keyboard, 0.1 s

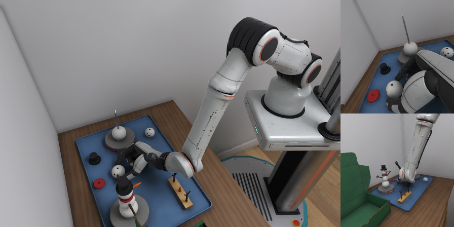R -180 778 536, -76 61 -22, -28 -1 96, 34, tips 21 28 177, 22 105 178, 9 62 106, -14 57 93, -30 56 84. Base. Camera 814, 1 67 74, 100 -1 0

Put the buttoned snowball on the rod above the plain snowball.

> x7 thumb 0 2 0 index 0 -2 0
